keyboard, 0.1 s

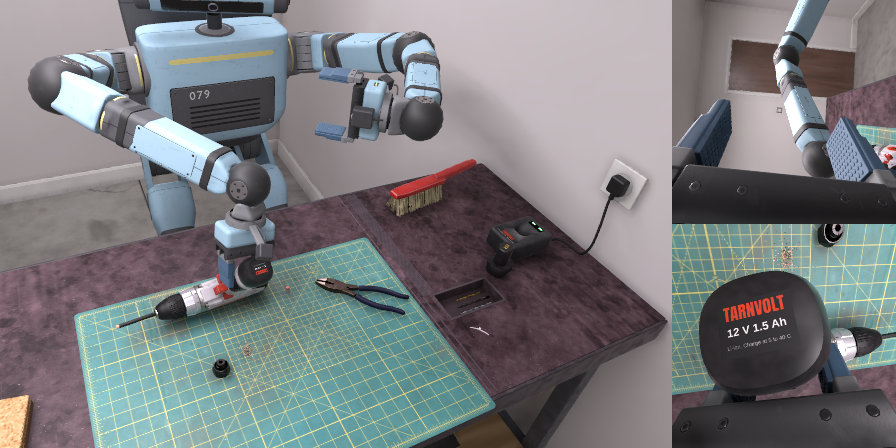R -108 704 689, -4 96 -28, -81 -20 -55, 53. L 21 444 875, -98 2 21, 0 100 -9, 94. Camera 1712, 6 64 77, 100 -9 0

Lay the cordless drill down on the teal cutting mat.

R> d4 f9 s8 i1 x11
